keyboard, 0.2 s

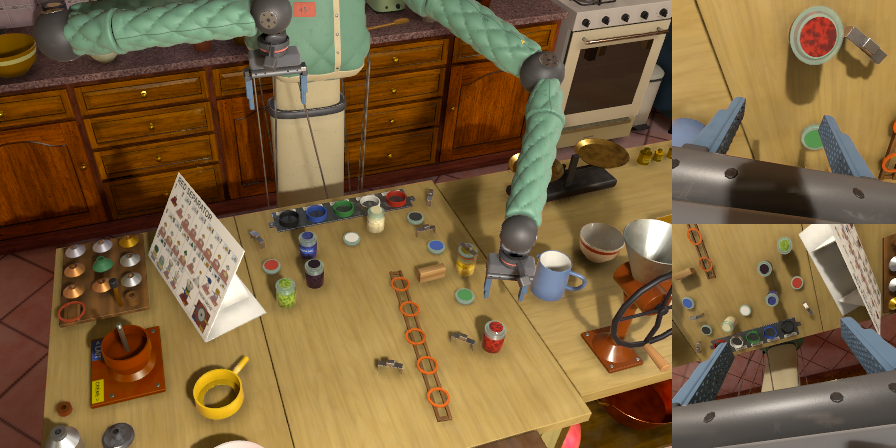R -139 719 1287, 0 100 0, -98 0 -22, 110. L 426 1177 1101, 0 100 0, -99 0 13, 76. Base. Camera 1297, 0 65 76, 100 0 0

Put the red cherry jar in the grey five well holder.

L> a5 f3 s19 e9
